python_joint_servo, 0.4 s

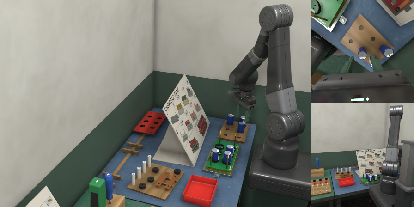R joints 41 25 118 0 37 -86, 255 -253 874, 0 0 -100, 72 -70 0, 50. Torso joints 424. Base. Camera 108 1512 1766, 29 -85 -43, -94 -33 2
arm.servo_j([0.708, 0.434, 2.061, 0.002, 0.646, -1.509])
arm.gripper.move(0.050)
torso.move(0.424)
base.move(0.000, 0.000, 0.000)

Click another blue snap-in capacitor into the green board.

arm.servo_j([0.706, 0.448, 2.064, 0.001, 0.629, -1.500])
